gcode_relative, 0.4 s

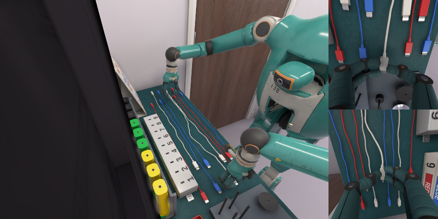R 424 -437 69, 13 8 -99, 98 -13 12, 4, tips 0 -12 145, 12 10 146, -12 9 146. L 473 107 36, 1 -1 -100, -99 13 -1, 10, tips 0 15 129, 12 -13 130, -12 -11 130. Base. Camera 808 253 633, -34 -68 -65, -88 47 -4

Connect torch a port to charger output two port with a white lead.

T1 G91 G1 X39.8 Y68.4 Z40.6 A11.4 B-9.8 C-3.3 S0.0
T2 G91 G1 X-0.8 Y-0.2 Z36.4 A-4.7 B-1.1 C1.2 S0.0
